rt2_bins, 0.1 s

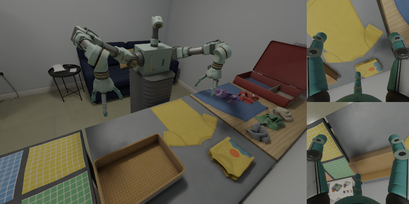R 398 -517 1064, 0 0 -100, 78 62 0, 142, tips 0 -82 147, 71 41 147, -71 41 147. L 537 121 1063, 0 0 -100, 4 100 0, 142, tips 0 82 147, 71 -41 147, -71 -41 147. Base. Camera 946 -623 1492, -64 47 -61, 54 84 8

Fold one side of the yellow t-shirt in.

0 128 128 123 128 128 128 0 128 128 128 128 128 128 128 128 128 128 128 122 128 128 128 0 128 128 128 128 128 128 128 128 128 128 128 128
